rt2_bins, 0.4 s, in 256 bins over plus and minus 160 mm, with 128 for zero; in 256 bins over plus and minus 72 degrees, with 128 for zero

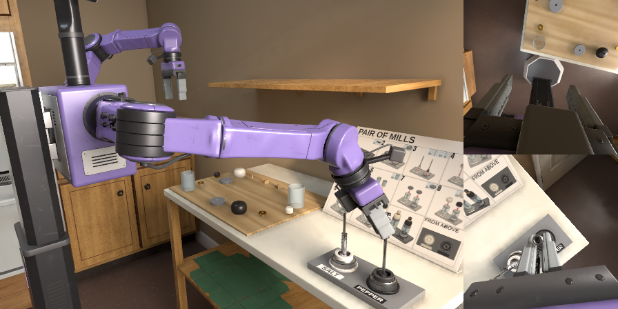R 408 -721 149, 42 -26 -87, -53 -84 0, 11. L 400 100 381, 0 0 -100, 0 -100 0, 94. Base. Camera -198 -1058 475, 57 79 -24, 80 -60 -5

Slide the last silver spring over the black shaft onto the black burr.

0 129 128 79 128 128 128 255 128 128 128 128 128 128 0 128 128 128
